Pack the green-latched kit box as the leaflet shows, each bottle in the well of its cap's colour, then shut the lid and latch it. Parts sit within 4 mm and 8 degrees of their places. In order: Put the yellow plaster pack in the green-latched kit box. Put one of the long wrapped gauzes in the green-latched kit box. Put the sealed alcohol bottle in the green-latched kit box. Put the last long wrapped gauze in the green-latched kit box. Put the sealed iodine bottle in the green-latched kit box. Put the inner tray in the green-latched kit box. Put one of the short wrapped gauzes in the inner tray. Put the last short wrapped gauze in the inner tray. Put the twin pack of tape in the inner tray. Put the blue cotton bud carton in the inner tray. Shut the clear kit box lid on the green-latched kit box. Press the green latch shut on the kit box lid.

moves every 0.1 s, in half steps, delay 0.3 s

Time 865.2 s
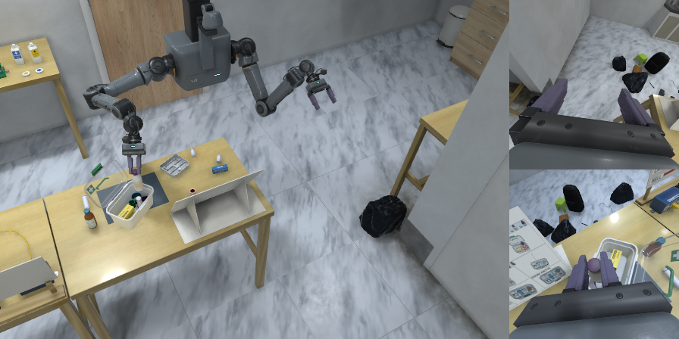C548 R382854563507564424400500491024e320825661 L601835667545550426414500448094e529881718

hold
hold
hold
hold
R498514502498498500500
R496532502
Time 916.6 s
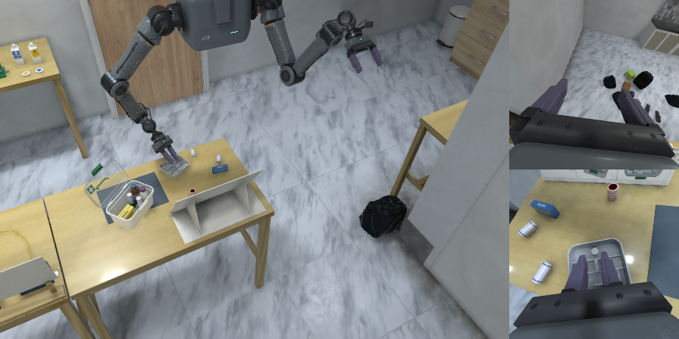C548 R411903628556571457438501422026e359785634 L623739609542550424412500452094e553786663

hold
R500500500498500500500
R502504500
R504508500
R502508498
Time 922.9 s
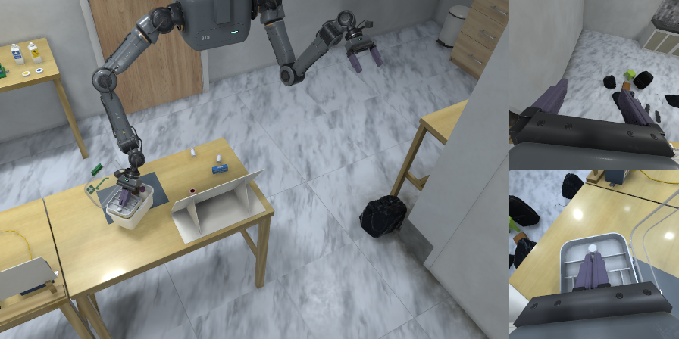C548 R364884543471571435409500541004e354767616 L623740609542550424412500452094e553786663

R500512500
R500510500
R500510502
R500512502
R500512500
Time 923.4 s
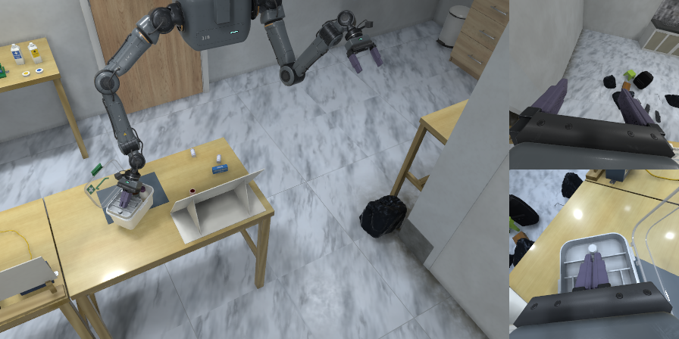C548 R364887543471571435409500541004e356770616 L623740609542550424412500452094e553786663

R500510500
hold
hold
R500502502500500500510
R500502502500500500508
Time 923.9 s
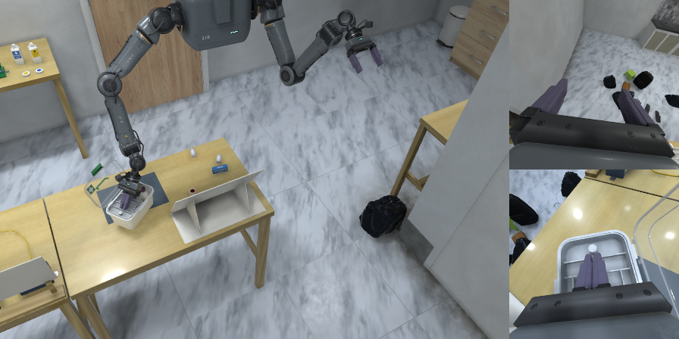C548 R364889543471570435409500541004e358771616 L623739609542550424412500452094e553786663

hold
hold
R500498500
R500484498e492484492
R502468500500500500531
R511448511502500500500
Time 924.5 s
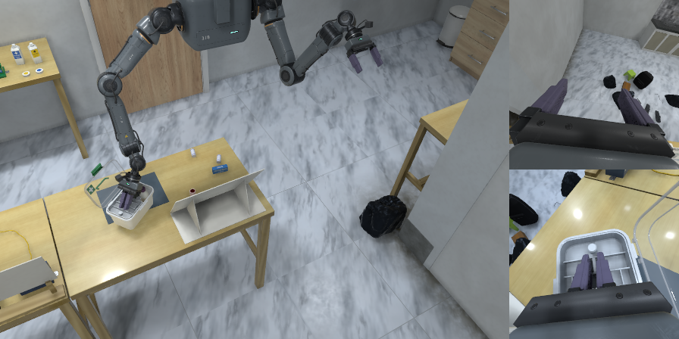C548 R364890543471571435409500541012e358772616 L623740609542550424412500452094e553786663

R529438527504498500500
R548442546506494498500
R567454565508492498500
R576472576508492498500
R582488580508492496500
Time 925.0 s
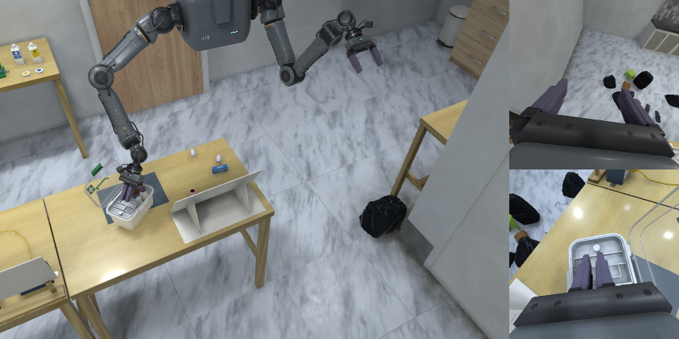C548 R370876549473573437408499539019e349760616 L623740609542550424412500452094e553786663

R582500582508492496500
R582508582510492499500
R582512580510490499500
R582514580510490499500
R580516580512490497500
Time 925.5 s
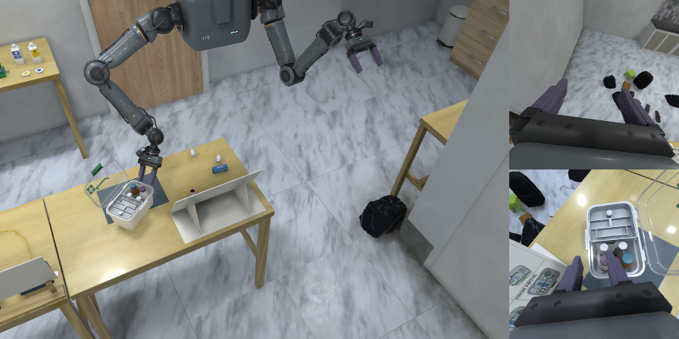C548 R392873572479578441405498532043e348760618 L623740609542550424412500452094e553786663

R580518580512490497500
R580520580510490499500e539540490
R584520580510490497500
R582520578512490497500
R580522580512490499500
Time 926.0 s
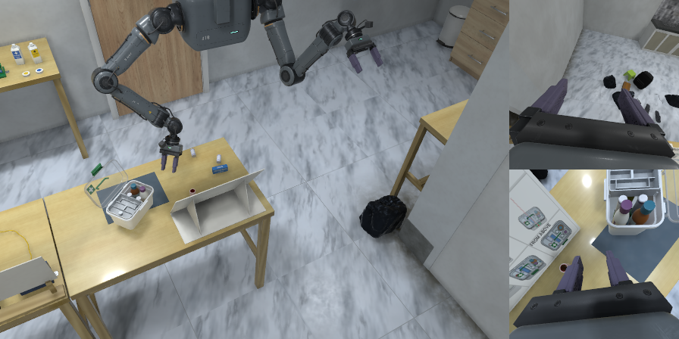C548 R415877594486584448402497522043e356770617 L623740609542550424412500452094e553786663

R580522580510490499500
R582522578510490497500
R580522578510490497500
R580524580510492499500
R580526580510492499500
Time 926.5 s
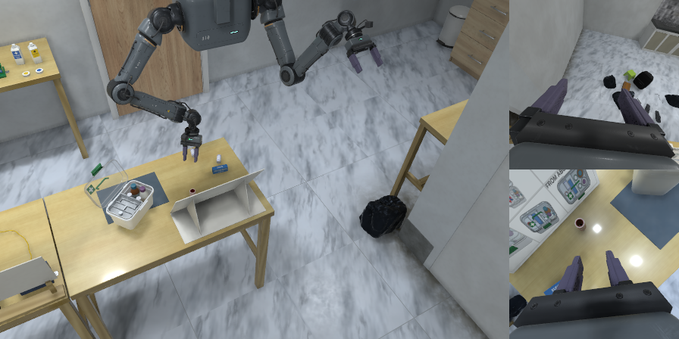C548 R438883616493590456401498512043e370784617 L623739609542550424412500452094e553786663

R580526580510492499500
R576528578508494498500
R570534572506494498500
R544552542504496498500
R516566509
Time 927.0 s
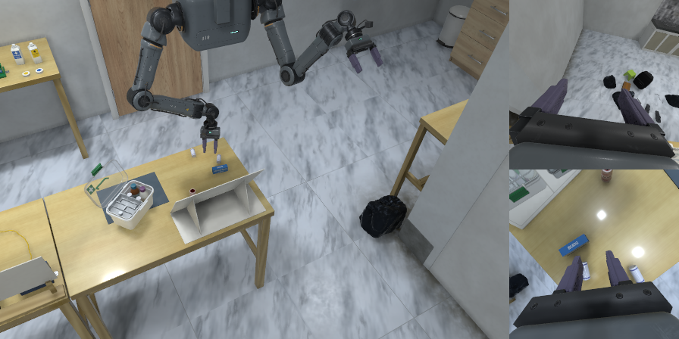C548 R460891639497593464400499504043e388798626 L623740609542550424412500452094e553786663

R500558492
R500540494
R498520498
hold
hold
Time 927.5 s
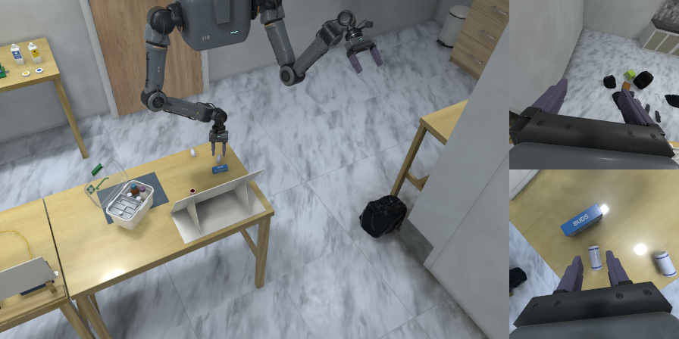C548 R466905643498594466400499503043e398803633 L623739609542550424412500452094e553786663

hold
hold
R500502498
R502504498500498498500
R502506498
R500508498
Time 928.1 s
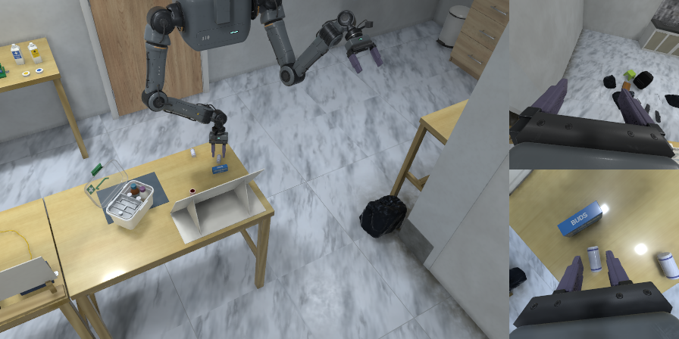C548 R466906643499594466400500503043e398803633 L623740609542550424412500452094e553786663

R500510500
R500510500
R500510498
R500510498
R498510498
